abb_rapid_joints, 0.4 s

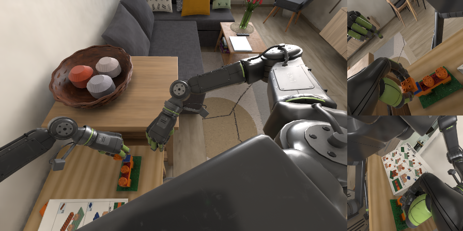R joints 75 50 -103 118 129 -49 -79, 255 -62 928, -21 26 -94, -48 82 33, 0, tips 21 44 80, 17 48 125, 6 43 74, -10 40 67, -22 39 60. L joints 61 46 -86 107 100 -63 -66, 329 102 864, -3 1 -100, 47 88 0, 26, tips 15 -26 124, 24 -67 125, 6 -67 125, -10 -42 56, -22 -42 51. Torso joints 470. Base. Head -26 58. Camera 85 -30 1424, 48 -23 -85, -44 -90 0
T_ROB_R: MoveAbsJ [75.2,49.7,-102.9,117.7,128.5,-48.8,-79.1], vmax, fine, tool0;
T_ROB_R: g_MoveTo 0.0;
T_ROB_R: Set_thumb [21.1,44.3,80.4];
T_ROB_R: Set_index [17.4,48.0,124.6];
T_ROB_R: Set_middle [5.8,43.1,74.3];
T_ROB_R: Set_ring [-9.9,39.8,66.5];
T_ROB_R: Set_little [-22.4,39.0,59.8];
T_ROB_L: MoveAbsJ [61.1,45.6,-85.5,107.2,100.5,-63.2,-65.8], vmax, fine, tool0;
T_ROB_L: g_MoveTo 26.1;
T_ROB_L: Set_thumb [15.4,-25.8,124.1];
T_ROB_L: Set_index [24.0,-66.9,125.2];
T_ROB_L: Set_middle [6.5,-66.9,124.8];
T_ROB_L: Set_ring [-10.3,-41.9,55.9];
T_ROB_L: Set_little [-22.0,-42.0,50.9];
Set_torso [470.2];
Set_base [0.0,0.0,0.0];
Set_head [-25.9,57.8];

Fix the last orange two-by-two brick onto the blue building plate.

T_ROB_R: Set_thumb [21.0,43.8,80.6];
T_ROB_R: Set_index [17.1,47.4,124.8];
T_ROB_R: Set_middle [5.7,43.1,74.2];
T_ROB_R: Set_ring [-9.9,39.7,66.4];
T_ROB_R: Set_little [-22.4,39.0,59.7];
T_ROB_L: MoveAbsJ [57.9,41.9,-87.4,102.4,97.6,-59.5,-67.3], vmax, fine, tool0;
T_ROB_L: g_MoveTo 11.4;
T_ROB_L: Set_thumb [17.3,-48.5,117.2];
T_ROB_L: Set_index [22.6,-56.0,122.1];
T_ROB_L: Set_middle [5.4,-55.5,120.7];
T_ROB_L: Set_ring [-10.5,-42.1,55.8];
T_ROB_L: Set_little [-21.6,-42.0,50.7];
